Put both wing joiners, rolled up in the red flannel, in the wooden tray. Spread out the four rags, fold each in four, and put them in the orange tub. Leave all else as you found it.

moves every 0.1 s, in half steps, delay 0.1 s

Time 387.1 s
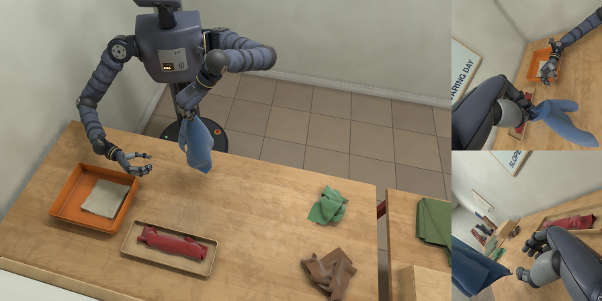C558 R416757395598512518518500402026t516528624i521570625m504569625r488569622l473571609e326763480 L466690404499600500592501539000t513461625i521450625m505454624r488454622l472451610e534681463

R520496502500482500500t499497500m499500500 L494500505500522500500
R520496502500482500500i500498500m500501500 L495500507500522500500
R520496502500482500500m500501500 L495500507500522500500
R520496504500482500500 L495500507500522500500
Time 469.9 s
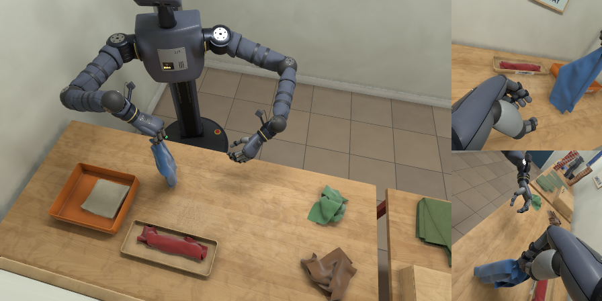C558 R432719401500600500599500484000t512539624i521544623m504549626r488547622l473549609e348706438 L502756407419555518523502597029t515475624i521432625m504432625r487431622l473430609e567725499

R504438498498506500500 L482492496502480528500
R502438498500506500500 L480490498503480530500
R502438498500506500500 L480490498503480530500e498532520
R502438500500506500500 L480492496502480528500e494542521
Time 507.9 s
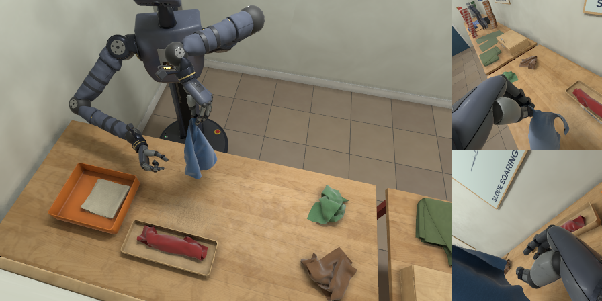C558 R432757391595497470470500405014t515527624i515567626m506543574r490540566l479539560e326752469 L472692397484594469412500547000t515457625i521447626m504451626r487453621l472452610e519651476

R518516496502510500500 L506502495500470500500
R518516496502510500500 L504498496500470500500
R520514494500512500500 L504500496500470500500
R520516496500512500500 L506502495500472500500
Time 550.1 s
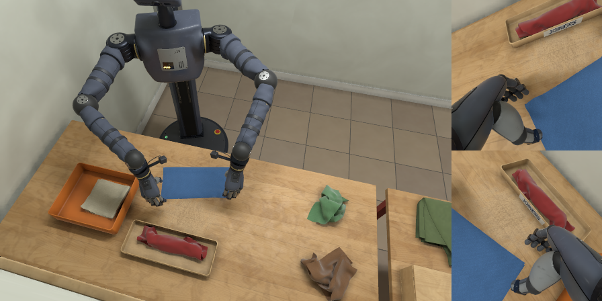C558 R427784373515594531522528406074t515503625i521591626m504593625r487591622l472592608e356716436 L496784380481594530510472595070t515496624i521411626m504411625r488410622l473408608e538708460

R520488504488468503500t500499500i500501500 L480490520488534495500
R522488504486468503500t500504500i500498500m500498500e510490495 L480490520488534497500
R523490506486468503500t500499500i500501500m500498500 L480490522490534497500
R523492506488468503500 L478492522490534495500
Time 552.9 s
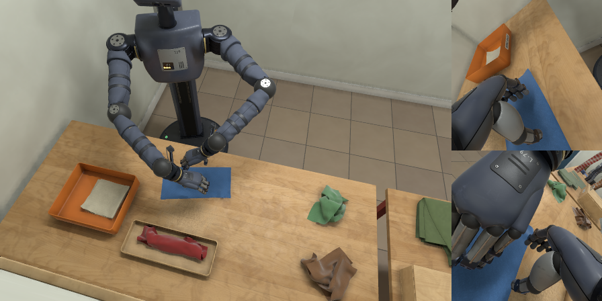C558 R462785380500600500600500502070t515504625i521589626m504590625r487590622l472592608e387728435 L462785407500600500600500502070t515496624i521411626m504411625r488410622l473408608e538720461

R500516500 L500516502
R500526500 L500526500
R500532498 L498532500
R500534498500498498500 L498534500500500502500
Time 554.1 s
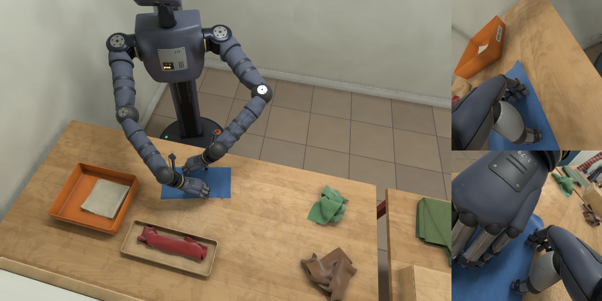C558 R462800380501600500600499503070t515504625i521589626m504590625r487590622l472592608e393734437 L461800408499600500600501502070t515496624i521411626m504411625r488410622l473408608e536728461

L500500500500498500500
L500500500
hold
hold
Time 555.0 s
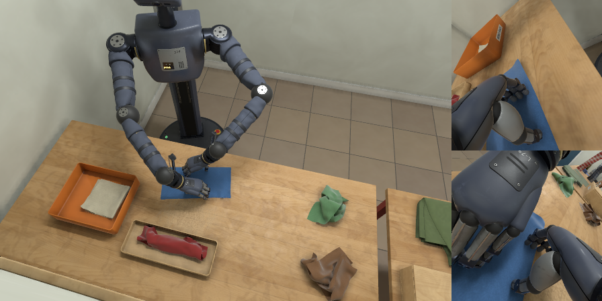C558 R462800379501600500600499503070t515504625i521589626m504590625r487590622l472592608e393734437 L461800408499600500600501503070t515496624i521411626m504411625r488410622l473408608e536728461

R500504500 L498504500
R500506500 L500504500
L500506500
Lm500499501
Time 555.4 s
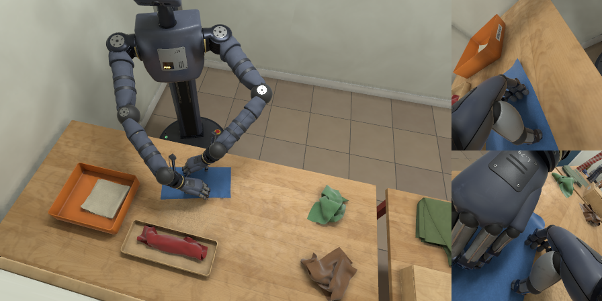C558 R462801380501600500600499503070t515504625i521589626m504589625r487590622l472592608e394734438 L461801408499600500600501503070t515496624i521411626m504411625r488410622l473408608e536729461

R498508500
hold
Rt500501500 Lm500498501
Rm500501501 Lt500499501
hold
Rt501502500i500499500m500499501r500499500l500497501 Lt500497501i500501500m500501501r500501500l500501501
Rt500505500i500496500m500495500r500496500l500492501 L502508500t500496500i500504500m500505500r500505500l500505501
R498508500500500502500 Lt500498500l500506501
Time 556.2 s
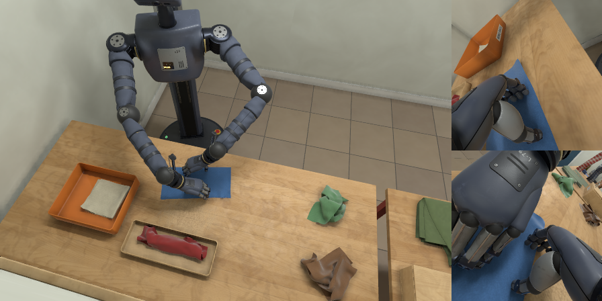C558 R462801380501600500600499503069t515504624i521589626m504589625r487590622l472590609e394735438 L461801408499600500600501503069t515496625i521412626m504412626r488411622l473410609e536729461

Rt500505500i500496500m500495500r500496500l500495500 Lt500498500i500504500m500505500r500505500l500506500
Rt500505500i500496500m500495500r500495500l500496500 Lt500497500i500504500m500505500r500505500l500504500
Rt500505500i500496500m500495500r500495500l500495500 Li500504500m500505500r500505500l500504500
Rt500505500i500496500m500495500r500495500l500495500 Li500504500m500505500r500505500l500505500
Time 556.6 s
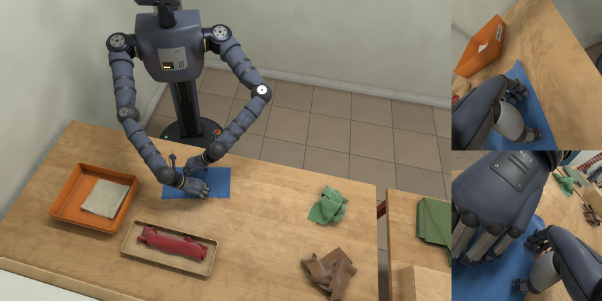C558 R462801380501600499600499503061t515508624i521583626m504584625r487584622l472582609e393735438 L461801408499600500600501503063t515494625i521417626m504417625r488418622l473417609e536729461

Rt500505500i500495500m500495500r500495500l500496500 Lt500496500i500505500m500505500r500505500
Rt501505500i500495500r500495500l500495500 Li500505500m500505500r500505500l500504500
Rt501505500i500495500m500496501r500495500l500495500 Lt500496500i500505500m500505500r500505500l500504500
Rt501505500i500495500m500496501r500495500l500495500 Lt500496500i500505500m500505500r500505500l500505500
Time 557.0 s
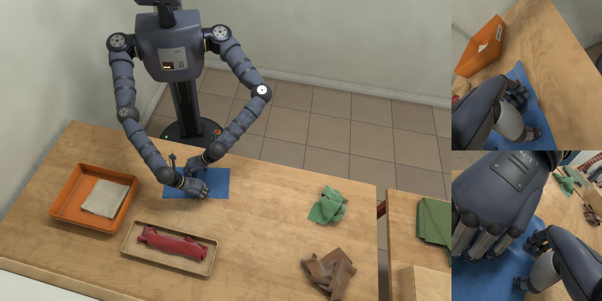C558 R462801380500600500600500503053t515511624i521579626m504579625r488577622l472575609e393735438 L461801408499600500600501503056t515492625i521421626m504422625r488424622l473423609e536729461

Rt500505500i500494500m500495500r500494500l500495500 Lt500495500i500505500m500505500r500505500l500504500
Rt500505500i500494500m500495500r500494500l500495500 Lt500495500i500505500m500505500r500505500l500505500
Rt500505500i500494500m500495500r500494500l500495500 Lt501494500i500506500m500505500r500505500l500505500
Rt500505500i500494500m500495500r500494500l501495500 Lt501494500i500506500m500505500r500505500l500505500
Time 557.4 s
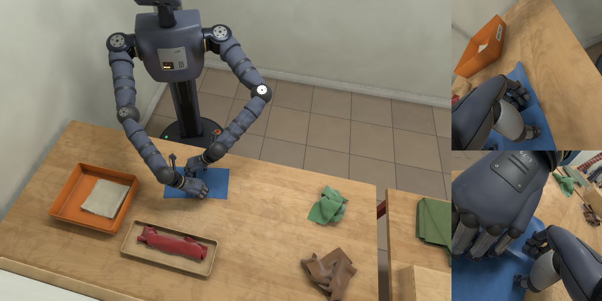C558 R462801380501600500600499503043t515515624i521573626m504573625r488570622l472569609e393735438 L461801408499600500600501503047t514489625i521426626m504428625r488430622l473429609e536729461

Rt500505500i500494500m500495500r500494500l501494500 Lt501494500i500506500m500505500r500506500l500505500
Rt500505500i500493499m500496500r500494500l500494500 Lt500494500i500506500m500505500r500506500l500505500
Rt500506500i500493499m500496500r500494500l500495500 Lt500493500i500506500m500505500r500506500l500505500
R500506498t500506500i500494500m500496500r500494500l500495500 Lt500493500i500506500m500505500r500506500l500505500
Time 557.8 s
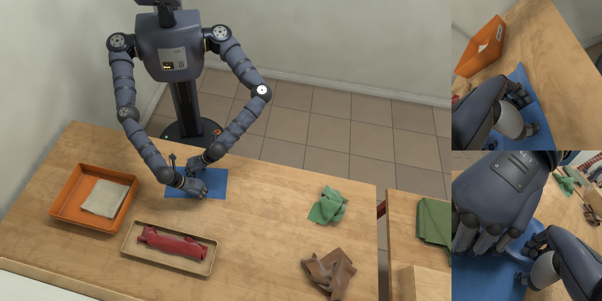C558 R462801380500600500600500503032t515519624i521566625m504568625r488563622l472562609e393735438 L461801408499600500600501503034t515483625i521433626m504434625r488438622l472435609e536729461

Rt500506500i500496500m500496500r500494500l500494500 L502508502t500493500i500506500m500505500r500506500l500505500
R500508500t500507500i500496500m500496500r500494500l500494500 Lt500493500i500507500m500505500r500506500l500505500
Rt500507500i500495500m500496500r500494499l500494500 L502508500t500493500i500507500m500505500r500506500l500505500
Rt500507499i500495500m500496500r500494499l500494500 L502508500t501493500i500507500m500505500r500506500l500505500
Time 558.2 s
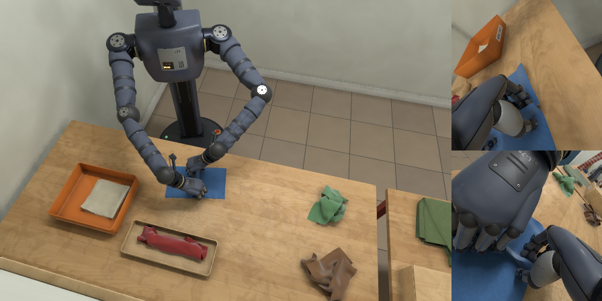C558 R462801380500600500600500503022t515524625i521560625m504563625r487555622l472555609e394734438 L461801408499600500600501503020t514475625i521440626m504440625r488445622l472441609e536729461

Rt500508499i500495500m500496500r500494500 Lt500493500i500507500m500505500r500506500l500506500
Rt500507500i500494500m500496501r500495500 Lt500493500i500507500m500505500r500505499l500506500
R500510500i500494500m500496500r500496500 Lt500493500i500508499m500506500l500506500
Rt500502500i500493499m500495500 Lt500493500i500507498m500506500
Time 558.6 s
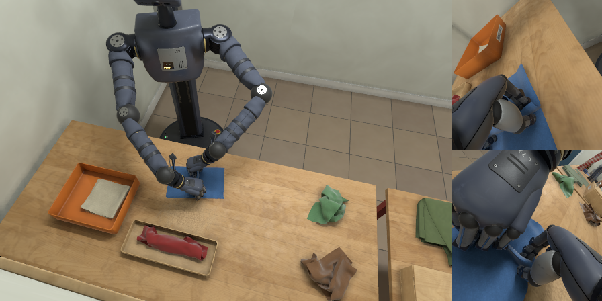C558 R462800380500600500600500503012t514529625i521555626m504558626r487549622l472550609e393734438 L461801408499600500600501503005t515467625i521447626m504447626r488452622l472449610e536729461

Ri500497499m500494500 Lt500492499m500506499r500501500
R498510498 L502510500t501493498m500502499
Rt501503499m500494499 Lt501486496i499508497m500504498
Rm500494499 Lt502481494i499511496m501505498
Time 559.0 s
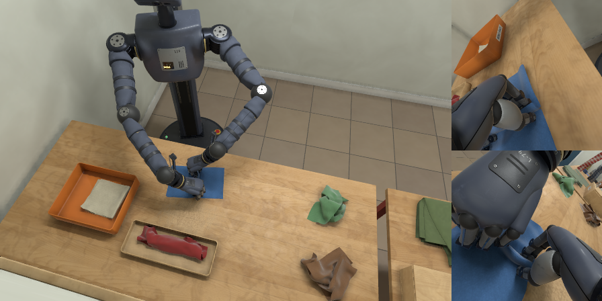C558 R462800380500600500600500503011t514527625i521554626m504553626r487547622l472549609e394734438 L461801408499600500600501503001t515466625i521450626m504449626r487452622l472451609e536729461

Rt501507499i499497499m500498499 Lt502480494m501506498
Rt501513498i499494498m500498499 L502508500
Rt502518496i499491497m501497498
Rt502521494i499489496m501495497 Lt502481493m500505497
Rt501517495
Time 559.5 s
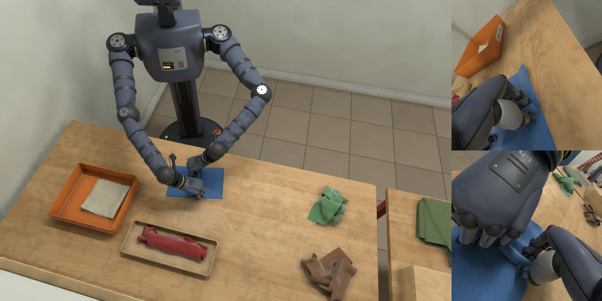C558 R462801380500600499600500503005t515532625i521552626m504551625r487547622l472549609e394734438 L461801408499600500600501503000t515465626i521450626m504450626r487452622l472452609e536729461

hold
hold
Ri500492497m500496499 L502510500
hold
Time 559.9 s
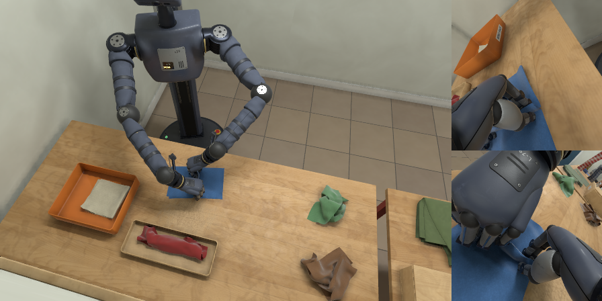C558 R462801380500600500600500503000t515535624i521550625m504550625r487547622l472549609e393734438 L461801408499600500600501503000t515465625i521450626m504450626r487452622l472452609e536729461

R500510500
Rt501515495
Ri499492497
L502508500
hold
hold
L502510500
R500508500
Rm500496498
R500510498 L502508500
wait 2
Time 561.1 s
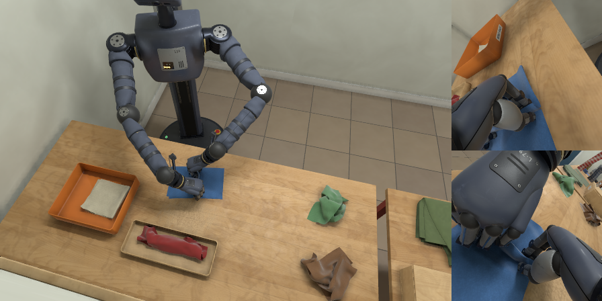C558 R462801380500600500600500503000t516535624i522550625m504550625r487547622l472549609e394734438 L461801408499600500600501503000t515465625i521450626m504450626r487452622l472452609e536729461

hold
R500508500 L502510500
hold
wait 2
R500510498
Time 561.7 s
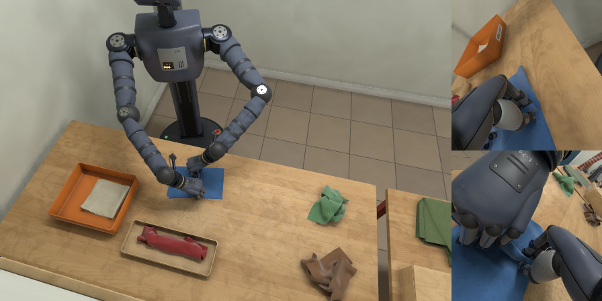C558 R462801380500600499600500503000t515535624i522550625m504550625r487547622l472549609e394734438 L461801408499600500600501503000t515465625i521450626m504450626r487452622l472452609e536729461

L502508502
hold
hold
R498508500 L502510500
hold
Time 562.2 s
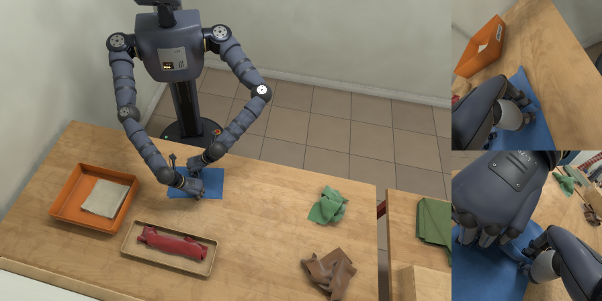C558 R462801380500600500600500503000t516535624i522550625m504550625r487547622l472549609e394734438 L461801408499600500600501503000t515465625i521450626m504450626r487452622l472452609e536729461

hold
R500502498 L502502500
R500494500 L502496500
R500484500 L502486500
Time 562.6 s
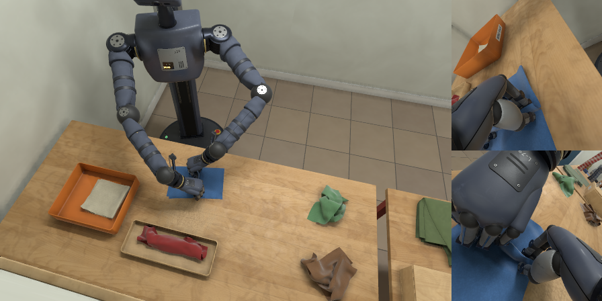C558 R462800380500600500600500503000t516535624i522550625m504550625r487547622l472549609e393734438 L461801408500600500600500503000t515465625i521450626m504450626r487452622l472452609e536729461

R500476500 L500476500
R500472500 L498470502
R498472500 L498470502
R498472500 L500472500
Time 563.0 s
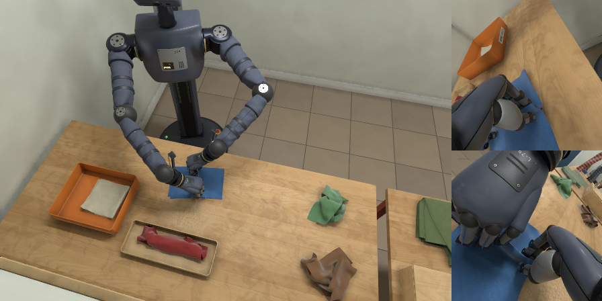C558 R462795380500600500600500503000t516535624i522550625m504550625r487547622l472549609e391733437 L461795408499600500600501503000t515465625i521450626m504450626r487452622l472452609e537727461

R500470498 L500472498
R500470498 L498472500
R500472500 L500472502500500498500
R498472502502498500500 L500472502
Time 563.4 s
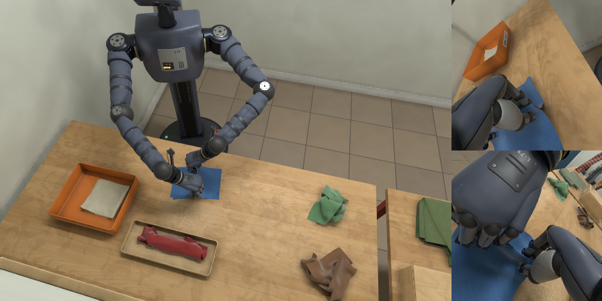C558 R462789379500600500600500503000t516535624i522550625m504550625r487547622l472549609e388730436 L461789408500600500600500503000t515465625i521450626m504450626r487452622l472452609e538724461

R498470500 L500470500e502478496
R500472500 L500472500
R500472500 L500472500500498500500
R500474500 L498474500
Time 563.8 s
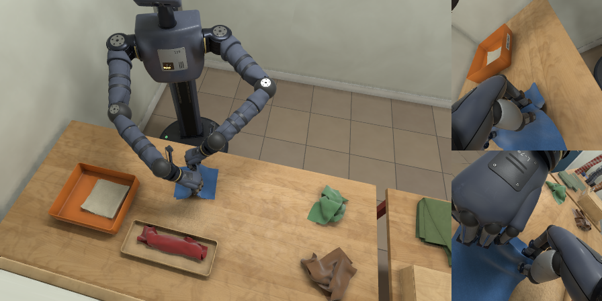C558 R462783380500600501600500504000t516535624i522550625m504550625r487547622l472549609e387727435 L461783408500600500600500503000t515465625i521450626m504450626r487452622l472452609e539720461

R500476500 L498476500
R500484500 L498484500
R500488500 L500488500
R500494500e500490498
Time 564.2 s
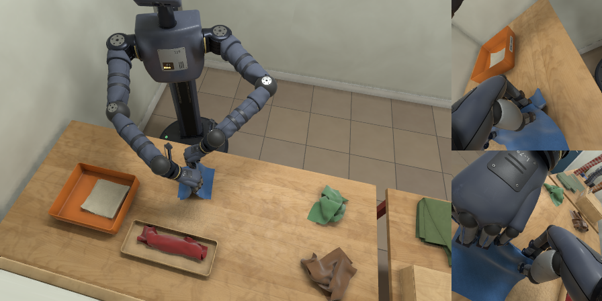C558 R462779379500600501600500503000t516535624i522550625m504550625r487547622l472549609e386725434 L461779408500600500600500504000t515465625i521450626m504450626r487452622l472452609e539717461

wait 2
R500500500
hold
R500498500 L500498502
R500490500 L500490502
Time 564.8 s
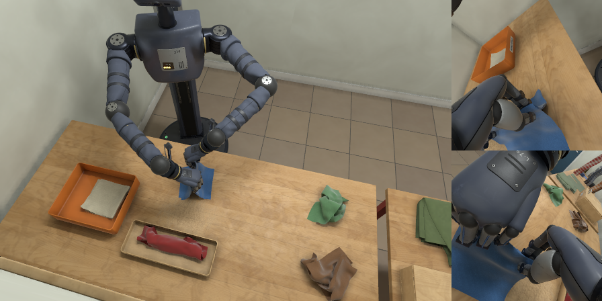C558 R462778379500600501600500503000t516535624i522550625m504550625r487547622l472549609e386724434 L461778407500600500600500504000t515465625i521450626m504450626r487452622l472452609e539717461

R498480500 L500480500
R498472500 L498470500
R498466502 L496464500
R498460502 L498462500
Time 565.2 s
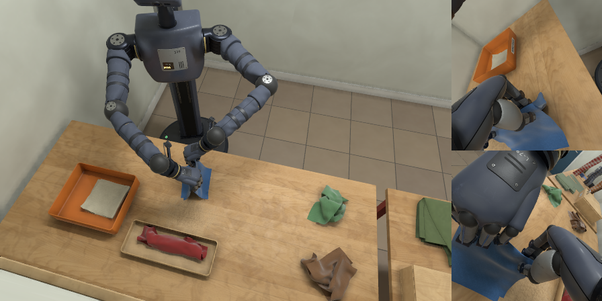C558 R462775379500600501600500503000t516535624i522550625m504550625r487547622l472549609e385722434 L461775408500600500600500504000t515465625i521450626m504450626r487452622l472452609e540715461

R498460500498498500500 L498460500e500476498
R496460500 L496458500500498500500e500472498
R496458500 L494460503
R492458501 L494460501
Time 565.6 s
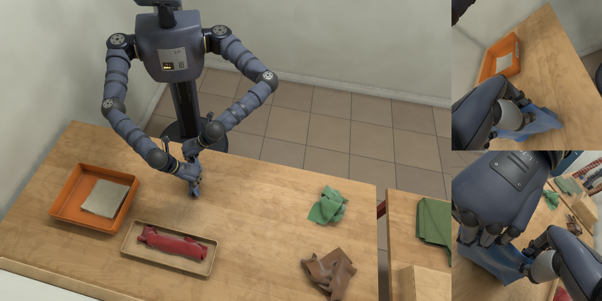C558 R461766380500600500600500504000t516535624i522550625m504550625r487547622l472549609e384718433 L460766407500600500600500504000t515465625i521450626m504450626r487452622l472452609e540711461

R492460501 L492458501
R490462501500498500500e494476497 L488460501
R488462501e492472497 L486462499500498500500
R484462499 L484462499
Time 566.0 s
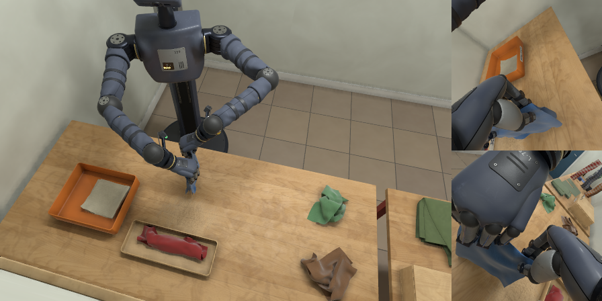C558 R460757380500600500600500505000t516535624i522550625m504550625r487547622l472549609e382714432 L459757408500600500600500504000t515465625i521450626m504450626r487452622l472452609e539707460

R484462499 L482462500
R484462499500498500500 L482462500
R484462499 L484464499502498500500
R486468499 L486466499
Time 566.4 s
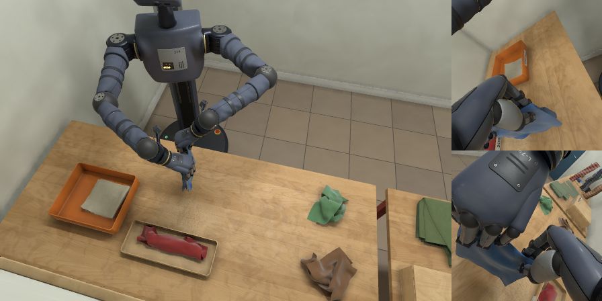C558 R456749379500600500600500506000t516535624i522550625m504550625r487547622l472549609e379709432 L455749407500600500600500505000t515465625i521450626m504450626r487452622l472452609e537703459

R488470501 L486470501e492482497
R490478501 L490478501e494484499
R492484501 L492484501e496486500
R496492500 L496492500
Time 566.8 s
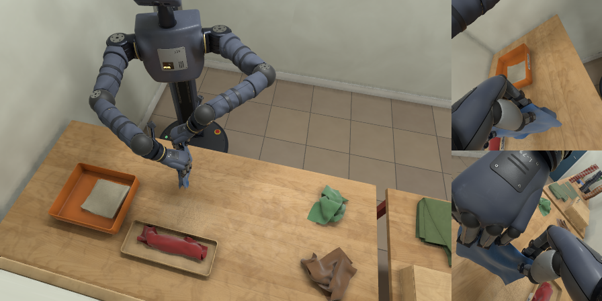C558 R454743379500600500600500506000t516535624i522550625m504550625r487547622l472549609e377706432 L452743407500600501600500506000t515465625i521450626m504450626r487452622l472452609e535699458

R500496500500498500500
hold
hold
hold
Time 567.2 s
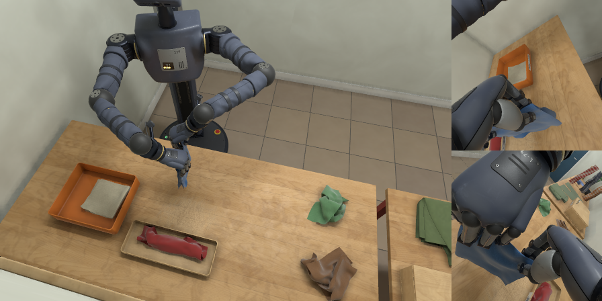C558 R453742379500600500600500507000t516535624i522550625m504550625r487547622l472549609e377706432 L452742407500600501600500506000t515465625i521450626m504450626r487452622l472452609e534698458

B501500498
B506500490
B515500475
R495502494 L496502496 B524499459
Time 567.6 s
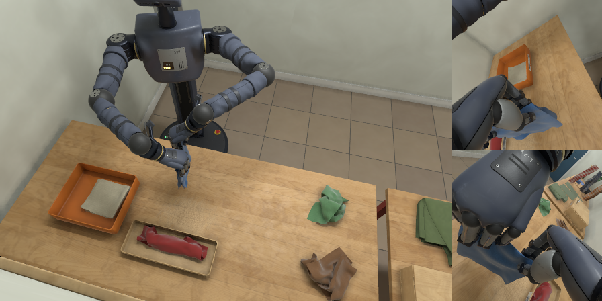C558 R452742379500600499600500506000t516535624i522550625m504550625r487547622l472549609e376706432 L451742407500600500600500505000t515465625i521450626m504450626r487452622l472452609e534698456

B531498445
R491504493502502500500 L491502493500500500500 B537498437
R494500499 B540498433
B541497430
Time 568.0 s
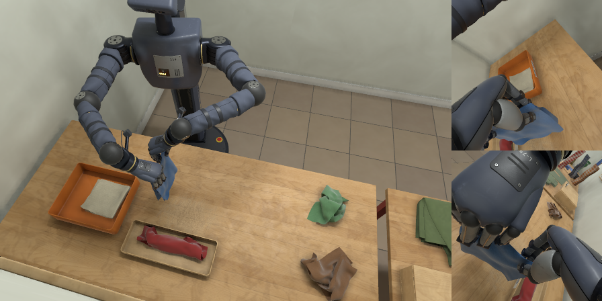C558 R427742364500600500599500490000t516535624i522550625m504550625r487547622l472549609e361706429 L430742392500600500599500490000t515465625i521450626m504450626r487452622l472452609e520698429

B540497430
L498500502 B537498438
B531498449
L504498504 B523499460
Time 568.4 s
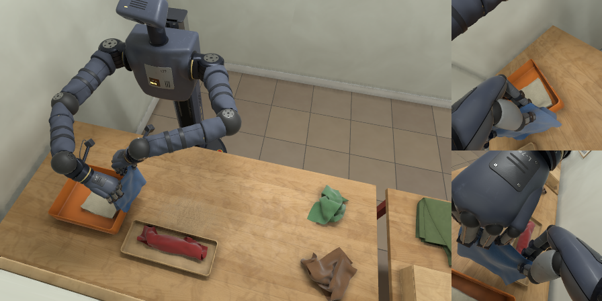C558 R392742352500600500595500470000t516535624i522550625m504550625r487547622l472549609e341706429 L400742379500600500595500470000t515465625i521450626m504450626r487452622l472452609e496698396

R507496505 B514499475
B506500490
R508496503 L508496503
L506498501
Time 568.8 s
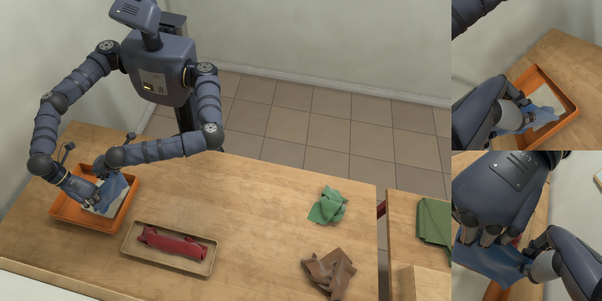C558 R377742349500600500592500462000t516535624i522550625m504550625r487547622l472549609e332706430 L388742375500600500593500462000t515465625i521450626m504450626r487452622l472452609e485698385

hold
hold
hold
hold
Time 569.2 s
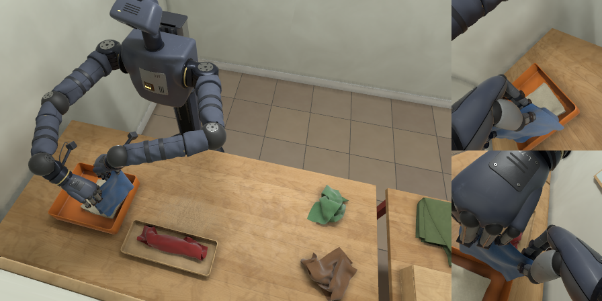C558 R378742349500600500593500462000t516535624i522550625m504550625r487547622l472549609e333706430 L389742375500600500593500462000t515465625i521450626m504450626r487452622l472452609e485698385

hold
hold
hold
hold
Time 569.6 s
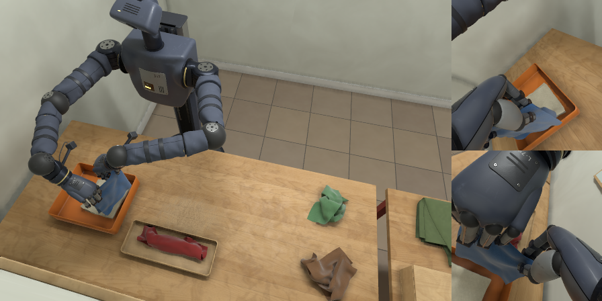C558 R378742349500600500593500462000t516535624i522550625m504550625r487547622l472549609e333706430 L389742375500600500593500462000t515465625i521450626m504450626r487452622l472452609e485698385

hold
hold
hold
hold
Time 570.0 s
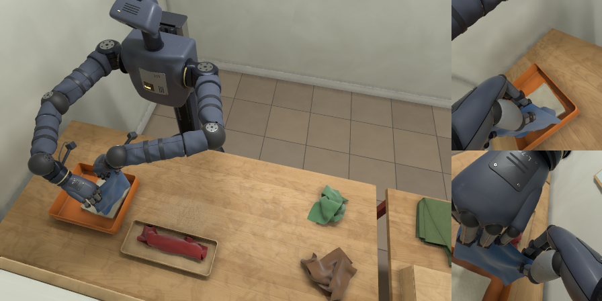C558 R378742349500600500593500462000t516535624i522550625m504550625r487547622l472549609e333706430 L389742375500600500593500462000t515465625i521450626m504450626r487452622l472452609e485698385

hold
hold
hold
hold
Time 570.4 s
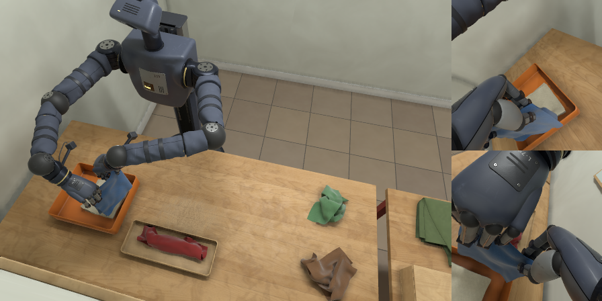C558 R378742349500600500592500462000t516535624i522550625m504550625r487547622l472549609e333706430 L389742375500600500593500462000t515465625i521450626m504450626r487452622l472452609e485698385

hold
hold
hold
hold
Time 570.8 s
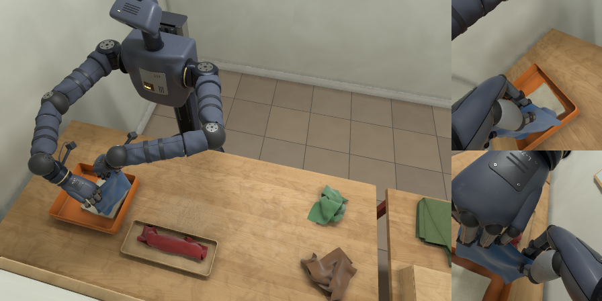C558 R378742349500600500593500462000t516535624i522550625m504550625r487547622l472549609e333706430 L389742375500600500593500462000t515465625i521450626m504450626r487452622l472452609e485698385

hold
hold
hold
hold
